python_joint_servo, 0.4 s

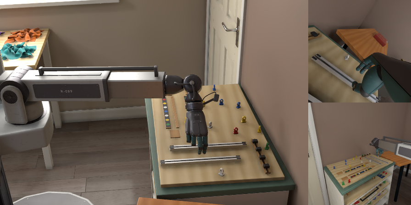R joints 24 92 186 -36 -85 81, 650 -381 867, 1 0 -100, -23 -97 0, 32, tips 15 24 122, 24 71 123, 6 71 123, -9 32 78, -19 32 70. Torso joints 543. Base. Camera 150 -1560 1793, 23 84 -50, 96 -29 -3
arm.servo_j([0.416, 1.608, 0.186, -0.634, -1.482, 1.409])
arm.gripper.move(0.032)
arm.move_thumb(0.015, 0.024, 0.122)
arm.move_index(0.024, 0.071, 0.123)
arm.move_middle(0.006, 0.071, 0.123)
arm.move_ring(-0.009, 0.032, 0.078)
arm.move_little(-0.019, 0.032, 0.070)
torso.move(0.543)
base.move(0.000, 0.000, 0.000)

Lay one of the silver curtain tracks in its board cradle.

arm.servo_j([0.417, 1.599, 0.185, -0.634, -1.473, 1.414])
arm.move_little(-0.017, 0.032, 0.071)
